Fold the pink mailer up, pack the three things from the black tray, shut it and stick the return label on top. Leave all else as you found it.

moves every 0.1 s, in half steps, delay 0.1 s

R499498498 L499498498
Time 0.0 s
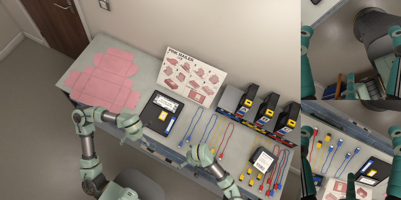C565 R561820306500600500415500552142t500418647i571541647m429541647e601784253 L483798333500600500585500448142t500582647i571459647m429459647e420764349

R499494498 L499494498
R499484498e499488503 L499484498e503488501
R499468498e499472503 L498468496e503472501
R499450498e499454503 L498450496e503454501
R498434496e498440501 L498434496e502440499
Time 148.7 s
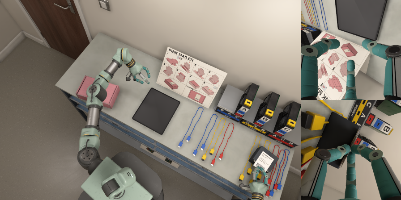C565 R666853299531520593514402516002t500490648i507505648m492506648e595813206 L495825436557577470418556487050t500533647i529484647m471483646e426788392

Rt500509494i487492491m511492492
Rt500514490i480487485m518488486
R497496500t500517489i479487484m519487485
R496484495501500498500t500516491
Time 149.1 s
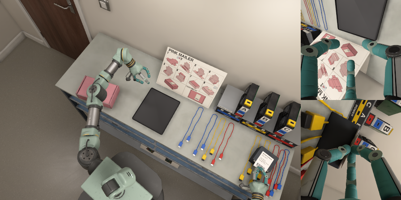C565 R666853300531519593514402516000t500492646i505504646m494505646e595813206 L495826436557577470418556487050t500533647i529484647m471483646e426788392

R494468491
R490436483
R484408475
R476406479
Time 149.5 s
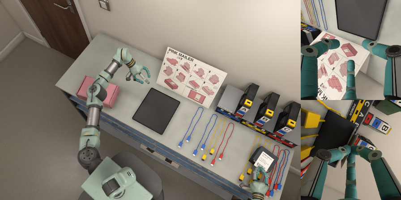C565 R666848299531519593513402516000t500492646i505503646m494504646e595809202 L495826436557577470418556487050t500533647i529484647m471483646e426788392

R468426493
R452452514
R436470535499498502500
R414480555
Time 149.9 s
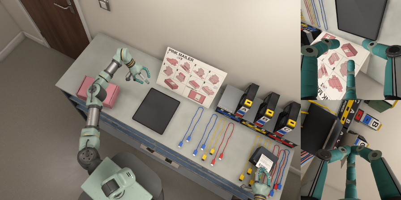C565 R661837298531519593513402516000t500492646i505503646m494504646e594802196 L495825436557577470418556487050t500533647i529484647m471483646e426788392

R394482571
R372484587499498502500
R357486600
R340488613496498502500
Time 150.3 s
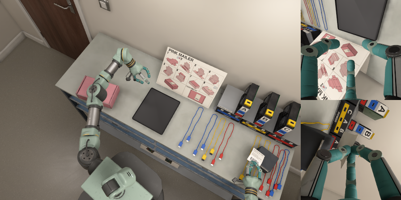C565 R646835309530520593514402516000t500492646i505503646m494504646e593804195 L495826436557577470418556487050t500533647i529484647m471483646e426788392

R329488621496496502500
R318490628
R311490635496496502500
R306490642e497602640
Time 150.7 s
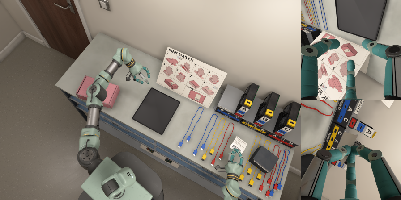C565 R621834328529522593515403518000t500492646i505503646m494504646e594815205 L495826436557577470418556487050t500533647i529484647m471483646e426788392

R303490642496498502500e487604668
R303490642496498502500e471604688
R305490643496498502500e452600704
R310490640496498502500e431590711
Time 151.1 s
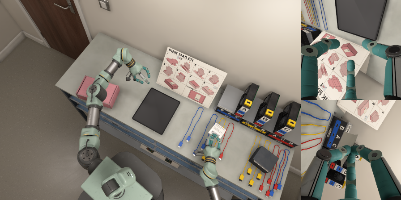C565 R591833350527524593516403520000t500492646i505503646m494504646e591831231 L495826436557577470418556487050t500533647i529484647m471483646e426788392

R313490635496498502500e414578708
R322490626e400562695
R333490619498498503500e392546679
R347490610e391530658
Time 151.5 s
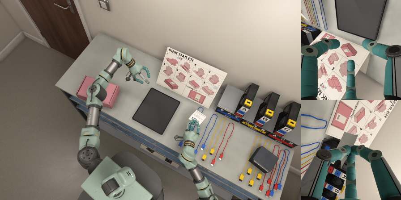C565 R563832371526526593517404522000t500492646i505503646m494504646e577843261 L495826436557577470418556487050t500533647i529484647m471483646e426788392

R361490598498498503500e395516636
R378490586e403506615
R392492574e414498598
R405492566499498502500
